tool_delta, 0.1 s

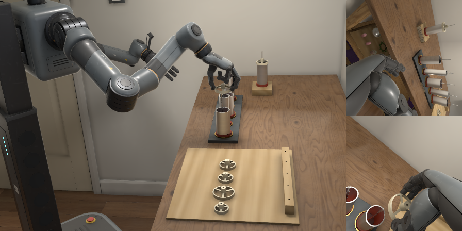R 131 603 1569, 0 100 -1, 98 0 -19, 52, tips 17 12 123, 27 80 124, 6 81 124, -13 42 57. L -86 684 2090, 28 -3 -96, -71 -68 -18, 96, tips 17 13 122, 29 -106 123, 6 -107 125, -18 -107 121. Base. Camera 821, -3 41 91, 100 8 0

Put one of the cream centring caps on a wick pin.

R520495500500500500485t501511499i500495500m500494499r500499501 L500500500 B500500500
